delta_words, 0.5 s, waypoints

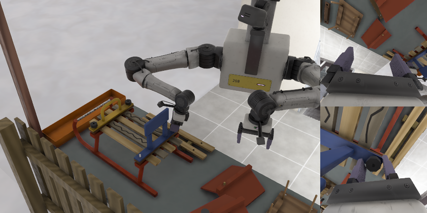R 50 1092 1242, -28 96 2, 9 0 100, 44. L 330 862 889, 0 100 0, -95 0 32, 94. Base. Camera 1298, -1 62 79, 100 2 0

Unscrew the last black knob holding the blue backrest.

R near 1 cw 12 close 21 L right 0 B500500500
